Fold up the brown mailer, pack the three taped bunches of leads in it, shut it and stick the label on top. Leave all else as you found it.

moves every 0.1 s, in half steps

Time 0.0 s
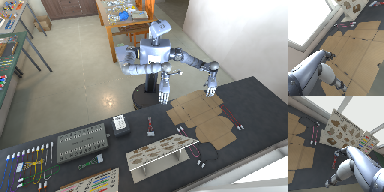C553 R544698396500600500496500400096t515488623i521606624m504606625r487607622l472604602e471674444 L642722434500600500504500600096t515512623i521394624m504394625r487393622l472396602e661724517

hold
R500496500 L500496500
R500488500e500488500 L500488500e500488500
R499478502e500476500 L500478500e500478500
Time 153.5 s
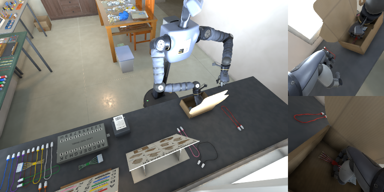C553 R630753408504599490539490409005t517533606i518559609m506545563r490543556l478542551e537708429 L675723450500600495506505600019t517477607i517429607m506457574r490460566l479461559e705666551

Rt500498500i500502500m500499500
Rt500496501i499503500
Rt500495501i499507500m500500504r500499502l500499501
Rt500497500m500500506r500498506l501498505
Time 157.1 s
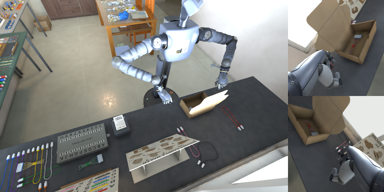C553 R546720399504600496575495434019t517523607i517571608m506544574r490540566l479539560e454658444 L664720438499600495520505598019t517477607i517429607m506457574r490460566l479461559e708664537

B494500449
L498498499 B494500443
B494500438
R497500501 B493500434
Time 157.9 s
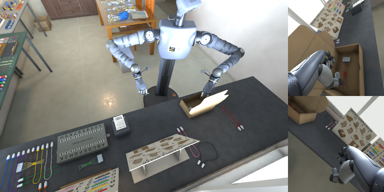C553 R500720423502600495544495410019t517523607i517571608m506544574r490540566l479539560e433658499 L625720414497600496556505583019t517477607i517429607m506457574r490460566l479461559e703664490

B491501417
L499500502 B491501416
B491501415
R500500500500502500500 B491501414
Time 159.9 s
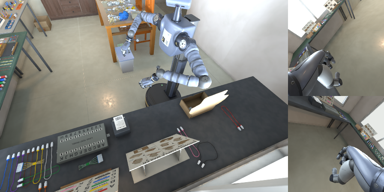C553 R455720553497600495441494420019t517523607i517571608m506544574r490540566l479539560e493658649 L506719439495600500599505490019t517477607i517429607m506457574r490460566l479461559e607664404

R499500497500498500500 L501500498 B497501471
B497501477
B498501483
R501498498 L503500499 B500501490
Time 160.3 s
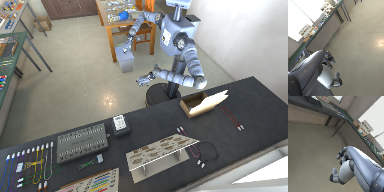C553 R457720561496600496436494423019t517523607i517571608m506544574r490540566l479539560e502658655 L501719444495600501598505483019t517477607i517429607m506457574r490460566l479461559e599664403

hold
B503501499
B507501499
B513501499
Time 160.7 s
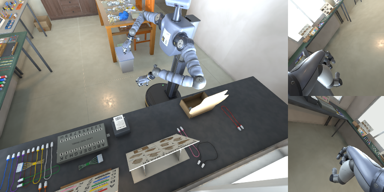C553 R456719560496600496437494423019t517523607i517571608m506544574r490540566l479539560e501658655 L499719443495600501598505484019t517477607i517429607m506457574r490460566l479461559e597664402

B518501498
B523500496
B527500494
B532500494
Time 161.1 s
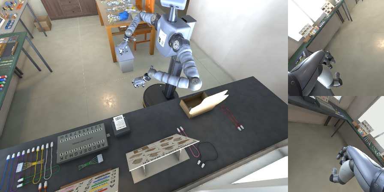C553 R446719555496600496437494423019t517523607i517571608m506544574r490540566l479539560e492658651 L490720439495600501599505484019t517477607i517429607m506457574r490460566l479461559e590664399

B537500494
B542500493
B546499493
B550499493
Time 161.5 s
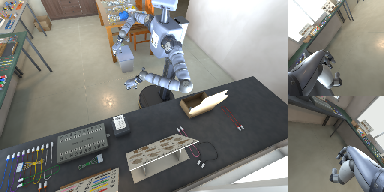C553 R429719549496600496437494423019t517523607i517571608m506544574r490540566l479539560e476658645 L473720432495600501599505484019t517477607i517429607m506457574r490460566l479461559e573664393

B553499495
B557499497
B560499497
L498500499 B563499497
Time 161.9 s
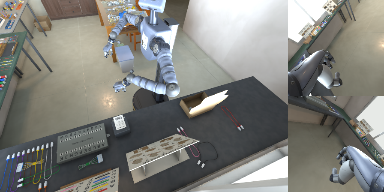C553 R406719541496600496436494423019t517523607i517571608m506544574r490540566l479539560e454658637 L449719424495600501598505483019t517477607i517429607m506457574r490460566l479461559e550664384

B566499498
B569499499
B571499499
B573499500
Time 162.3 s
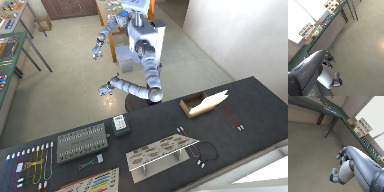C553 R378719532496600496436494424019t517523607i517571608m506544574r490540566l479539560e427658628 L421719415495600501598505483019t517477607i517429607m506457574r490460566l479461559e522664374

B574499501
B575499501
B576499501
B577499502
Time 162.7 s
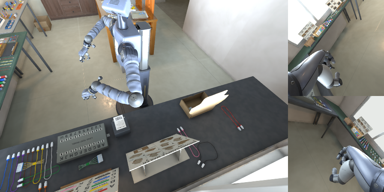C553 R348719521496600496436494424019t517523607i517571608m506544574r490540566l479539560e398658617 L390719404495600501598505482019t517477607i517429607m506457574r490460566l479461559e491664363

B577500502
B576500502
R500500500 B576500501
B575500500
